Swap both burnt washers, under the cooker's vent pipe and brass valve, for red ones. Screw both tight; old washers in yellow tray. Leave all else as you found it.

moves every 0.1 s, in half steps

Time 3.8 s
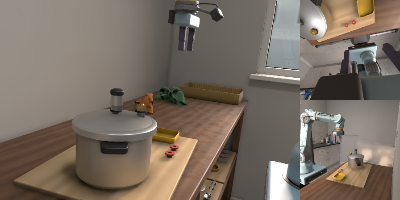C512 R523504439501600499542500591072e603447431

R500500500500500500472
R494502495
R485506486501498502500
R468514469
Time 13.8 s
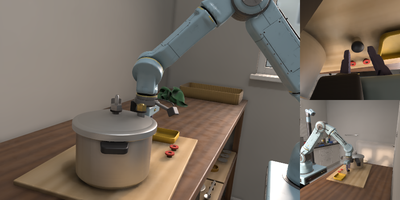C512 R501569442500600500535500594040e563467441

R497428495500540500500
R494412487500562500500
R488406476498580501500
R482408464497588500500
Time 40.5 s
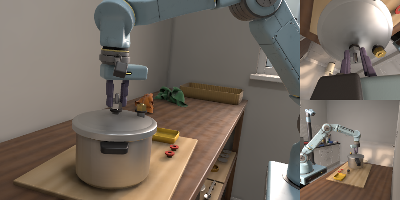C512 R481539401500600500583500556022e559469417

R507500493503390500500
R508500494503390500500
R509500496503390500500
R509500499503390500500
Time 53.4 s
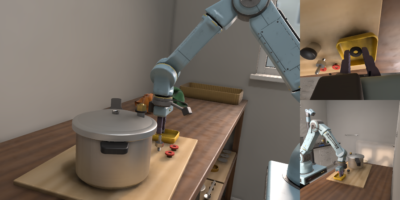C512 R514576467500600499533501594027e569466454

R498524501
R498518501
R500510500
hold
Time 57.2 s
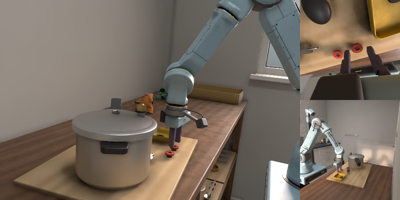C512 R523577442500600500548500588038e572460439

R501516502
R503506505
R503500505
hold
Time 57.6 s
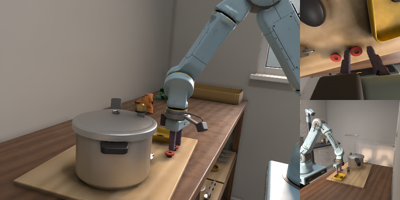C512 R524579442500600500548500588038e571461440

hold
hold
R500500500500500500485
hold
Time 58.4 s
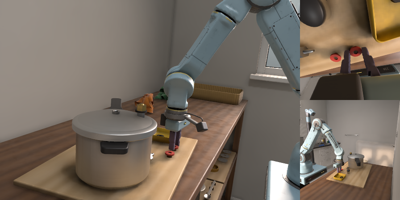C512 R524579442500600500548500588026e571461440

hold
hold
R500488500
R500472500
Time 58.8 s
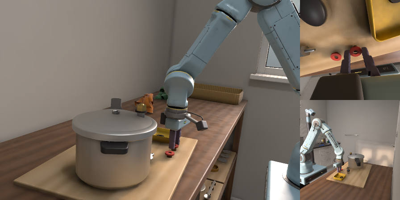C512 R524577442500600500548500588026e572461440

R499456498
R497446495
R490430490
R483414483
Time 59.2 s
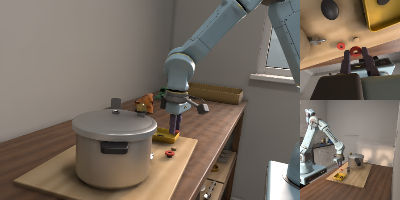C512 R522563441500600500548500588026e579456438

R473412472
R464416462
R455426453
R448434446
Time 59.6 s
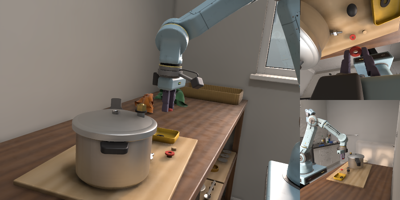C512 R514546432500600500548500588026e584453433

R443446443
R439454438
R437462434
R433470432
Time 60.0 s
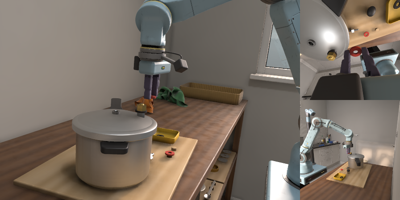C512 R500536418501600500548499588026e578456429

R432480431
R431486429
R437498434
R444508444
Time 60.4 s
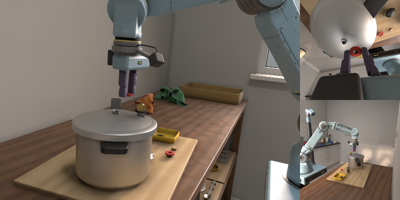C512 R486534404501600500548499588026e565464423

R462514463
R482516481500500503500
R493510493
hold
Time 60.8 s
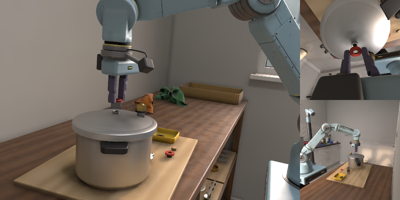C512 R482536400500600500548500588026e560469420

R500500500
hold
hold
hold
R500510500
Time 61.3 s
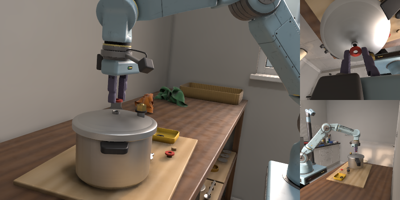C512 R482536400500600500548500588026e560468420

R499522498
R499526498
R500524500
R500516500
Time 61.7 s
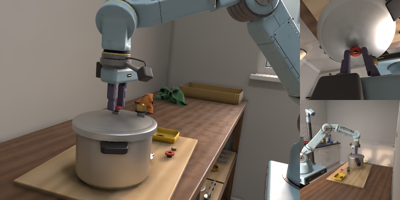C512 R482541400500600500548500588026e559469420

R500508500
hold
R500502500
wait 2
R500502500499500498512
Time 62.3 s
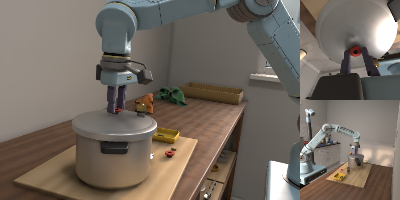C512 R482542400500600500548500588026e558470420

hold
hold
hold
hold
hold
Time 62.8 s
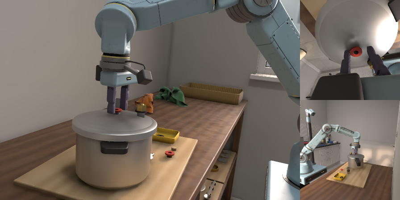C512 R482542400500600500548500588038e558470420

R498498497
R497494495
R497486495
R502476499
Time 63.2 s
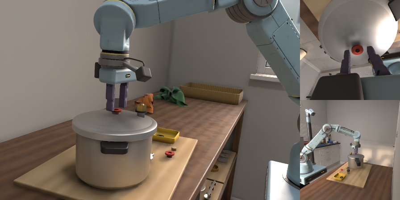C512 R481540399500600500548500588038e558470419

R507468507500496500500
R515464518501492502500
R533470540500486500500
R550484560500482500500
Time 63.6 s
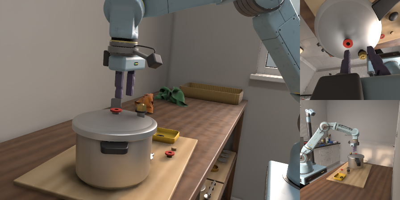C512 R487533405500600500541500591038e563466422

R557502575500480500500
R560518575500480500500e550466543
R559530571502480499500e545474539
R556538569502480499500
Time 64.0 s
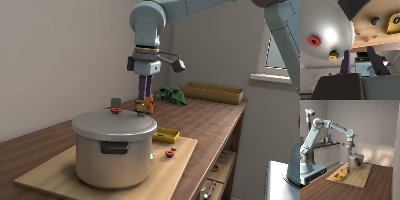C512 R500538421500600500527500596038e574458431

R552548564500482500500
R549558563500482500500
R546566555500480500500
R539574546502480499500
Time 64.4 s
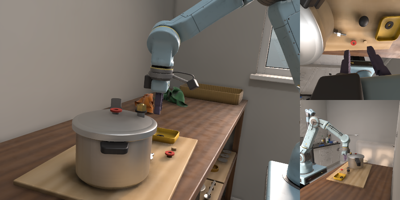C512 R510551434500600500512500599038e579456437

R526574533502482499500
R518570522500482500500
R510552510500484500500
R502530503500490500500
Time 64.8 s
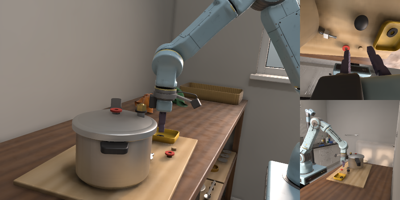C512 R514564438500600500500500600038e575459441

R500514500500494500500
hold
hold
hold
R503488500
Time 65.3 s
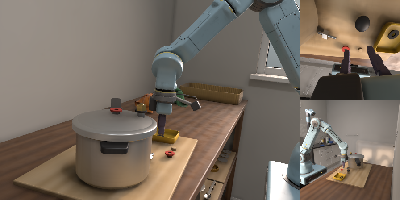C512 R514566438500600500498500600038e574459441

R510474500
R517454500
R523442501
R520448501
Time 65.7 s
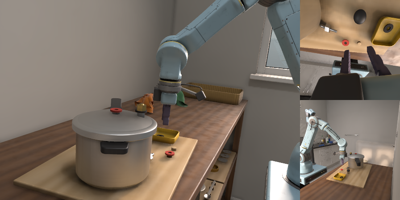C512 R517557438500600500498500600038e582455440

R513466501
R504484499
hold
hold
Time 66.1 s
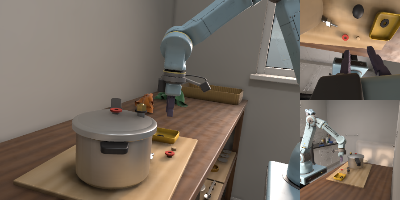C512 R519552438500600500498500600038e585453439

hold
R497506495500488507497
R493516490500472517500
R487528482497454524500
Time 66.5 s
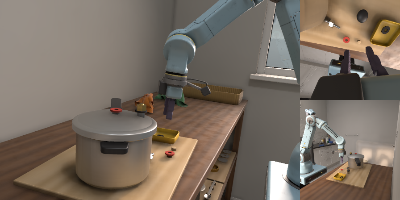C512 R518554436492600499483500599035e586453439

R482540471493442529500
R478552462489438532500
R478560459483436531500
R481560462481436528500
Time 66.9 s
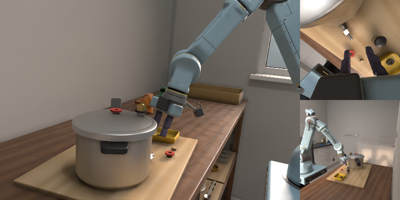C512 R513566428475595480440500580035e582457448

R486550466478438525500
R493532476479450519500
R496518488483464514500
R498508494491480509500
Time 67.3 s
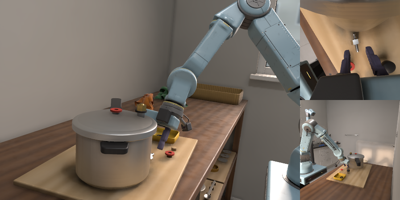C512 R512572424473587459417500555035e576469471

hold
hold
hold
R499506498497500500500
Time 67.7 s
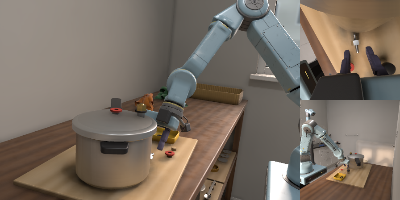C512 R512572423473587459416499554035e576470473

R497512495
R493518493
R492522489
R492522489
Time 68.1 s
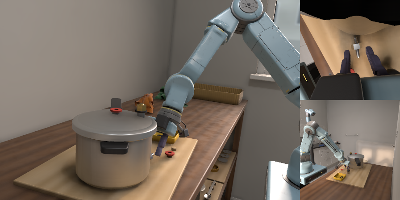C512 R510576421473586458416500554035e572473473

R494520492
R495512493
R498508497
R496504501
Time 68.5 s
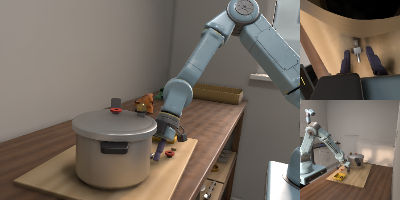C512 R509579420473586458416500554035e569474472

R494502502
R496500501500498500500
hold
hold
hold
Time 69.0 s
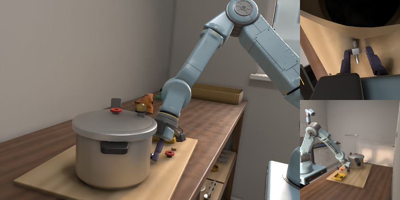C512 R509579421473586457415500553035e569475472

R500500500500500500464
hold
hold
hold
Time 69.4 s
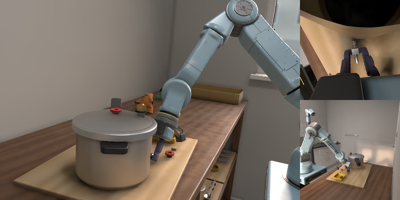C512 R509579421473586457415500553025e569475472

hold
hold
hold
hold
R505494504
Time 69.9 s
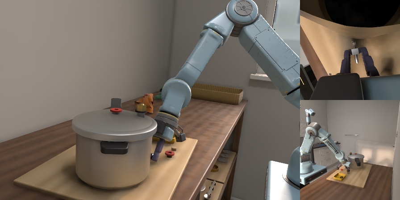C512 R509579421473586457415500553025e569475472

R511488509
R516478516
R518470519502500499500
R515464514510498493500
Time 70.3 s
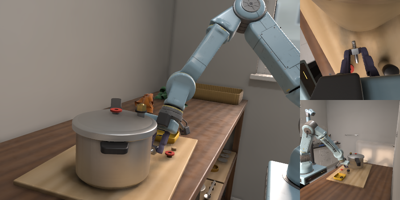C512 R512574424474587459415500553025e574472474

R506460505519498489500
R501448502531496481500
R502436503540494477500
R501430502545492473500
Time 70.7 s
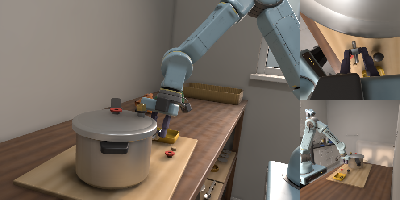C512 R513562425489598481414500550025e578461456

R500430503545492473500
R497428502546494475500
R496426498549494476500
R493428493549492476500
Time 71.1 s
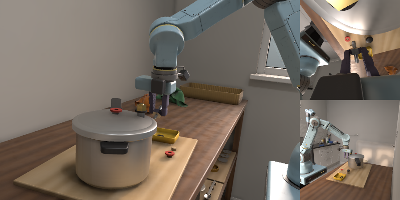C512 R512546425508599515411500546025e578457440

R490430492547492477500
R485432489547494477500
R480432482549494476500
R474438474550494477500
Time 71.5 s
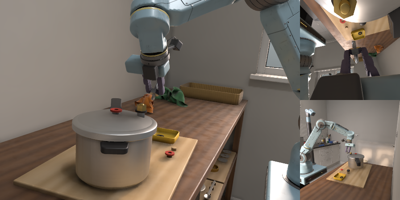C512 R509531422522585549409500541025e571460428

R471444469548492478500
R464454462548492478500
R459468456548494481500
R454484449540494484500
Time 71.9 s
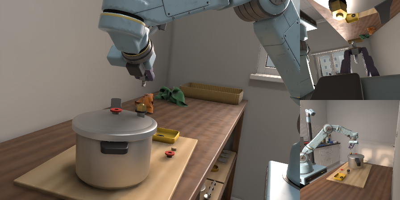C512 R501522414529560575407500537025e560470409

R454496445531496488500
R454510445517496493500
R455520446
R458528451e470576433
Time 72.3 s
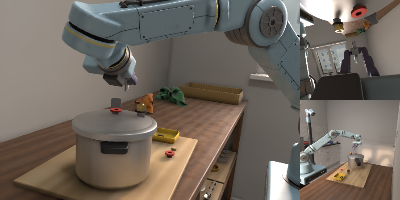C512 R491524402530550581406500535025e552485391

R461534454e474580435
R470530460e478572452
R478526472e481560469
R486520483e487542482
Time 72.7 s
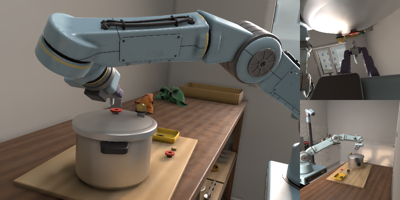C512 R485531395530550581406500535025e547501380

R491514491
hold
hold
R500500500
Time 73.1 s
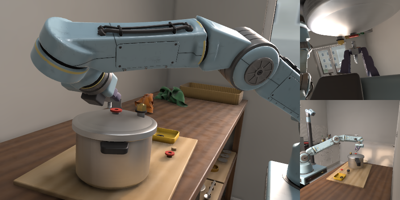C512 R484532394530550581406500535025e546504379

hold
hold
R502500510
R507500520
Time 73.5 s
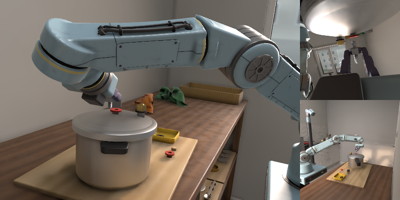C512 R484532396530550581406500535025e546503380

R510500532
R511500536
R510500535
R508500521
